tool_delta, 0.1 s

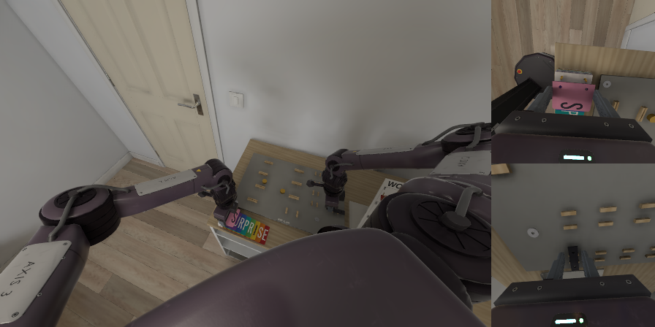R 388 710 314, 28 95 -11, 35 0 94, 32. L -76 678 262, -1 100 0, 35 0 94, 79. Base. Head -26 52. Camera 754, 0 78 62, 100 0 0

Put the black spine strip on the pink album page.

R504501512 L511500505501500500490 B500500500
